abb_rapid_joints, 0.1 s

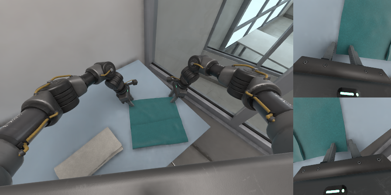R joints 61 24 -79 52 -67 1 22, 577 -214 816, -5 34 -94, 100 0 -5, 39. L joints 61 5 -79 43 -65 -6 31, 576 38 816, -5 -34 -94, -100 -1 5, 41. Torso joints 846. Base. Head -6 56. Camera 119 -7 1530, 56 -6 -83, -10 -99 0
T_ROB_R: MoveAbsJ [61.1,24.4,-79.4,52.0,-66.9,0.7,22.1], vmax, fine, tool0;
T_ROB_R: g_MoveTo 39.1;
T_ROB_L: MoveAbsJ [61.5,4.5,-79.4,42.9,-65.1,-5.9,30.7], vmax, fine, tool0;
T_ROB_L: g_MoveTo 40.9;
Set_torso [846.5];
Set_base [0.0,0.0,0.0];
Set_head [-5.9,56.1];

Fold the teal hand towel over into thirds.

T_ROB_R: MoveAbsJ [60.7,24.5,-79.3,52.4,-66.6,0.5,22.1], vmax, fine, tool0;
T_ROB_R: g_MoveTo 32.1;
T_ROB_L: MoveAbsJ [61.2,4.8,-79.3,43.6,-65.0,-6.3,31.0], vmax, fine, tool0;
T_ROB_L: g_MoveTo 31.9;
Set_base [0.2,0.0,0.0];
